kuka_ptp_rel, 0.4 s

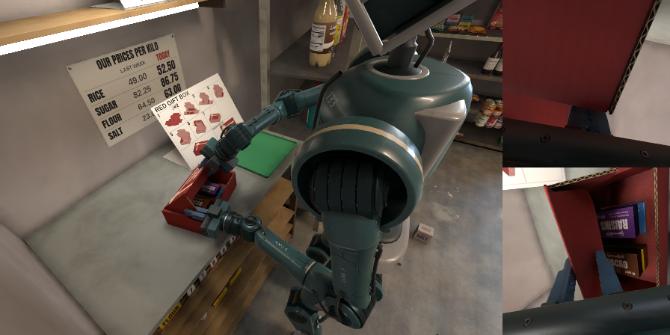R joints 60 9 -81 100 21 -91 -12, 492 51 161, 65 6 -76, -75 -7 -65, 27. L joints -17 5 -16 105 -95 -24 97, 472 187 101, 99 12 0, -12 99 -2, 3. Torso joints 480. Base. Camera 51 514 698, 37 -65 -66, -89 -46 -5

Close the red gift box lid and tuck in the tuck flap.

R: PTP_REL {A1 -0.09, A2 0.08, A3 -0.15, A4 0.30, A5 -0.21, A6 0.04, A7 0.05}
R: GRIP(42.1)
L: PTP_REL {A1 -0.33, A2 0.44, A3 -0.12, A4 0.24, A5 -0.16, A6 0.01, A7 0.71}
L: GRIP(15.9)
